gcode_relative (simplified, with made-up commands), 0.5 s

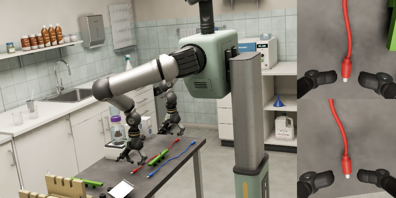R 403 -250 48, 1 -8 -100, 100 -8 2, 28, tips 0 -25 129, 23 102 129, 0 21 130, -23 103 129. L 424 162 40, 4 8 -100, -100 8 -3, 26, tips 0 24 129, 23 -102 130, 0 -19 130, -23 -102 130. Base. Camera -561 1554 792, 51 -82 -24, -86 -50 -11

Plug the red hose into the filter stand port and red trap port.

T1 G91 G1 X0.7 Y-2.3 Z-42.5 A-0.4 B0.1 C0.3 S27.7
T1 M100 (thumb) 0.0 1.5 0.1
T1 M100 (index) 0.0 0.7 0.3
T1 M100 (middle) 0.0 1.5 0.4
T1 M100 (ring) 0.0 -0.1 0.0
T2 G91 G1 X0.0 Y-1.1 Z-38.5 A0.0 B0.0 C0.0 S26.8
T2 M100 (thumb) 0.0 -2.7 -0.7
T2 M100 (ring) 0.0 -1.2 -0.7
